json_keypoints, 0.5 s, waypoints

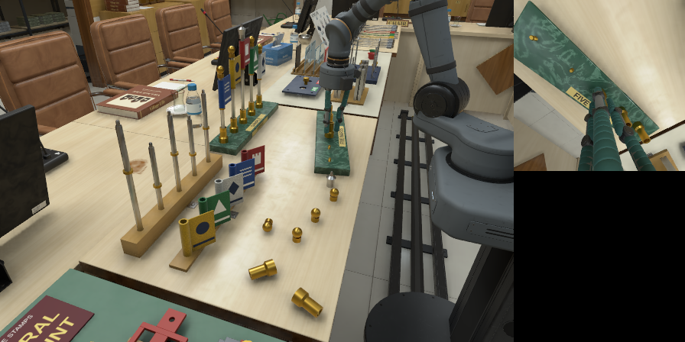R 448 -232 63, 0 -1 -100, 99 16 0, 27. Base. Camera 293 849 535, 30 -80 -52, -93 -36 0
{"arm": {"points": [448.1, -231.1, 183.0, 424.8, -236.0, 63.0, 471.0, -228.6, 62.9]}, "base": [0.0, 0.0, 0.000]}

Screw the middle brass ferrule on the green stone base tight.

{"arm": {"points": [449.0, -231.0, 183.1, 430.4, -235.6, 63.2, 466.7, -229.1, 63.0]}, "base": [0.0, -0.5, 0.000]}
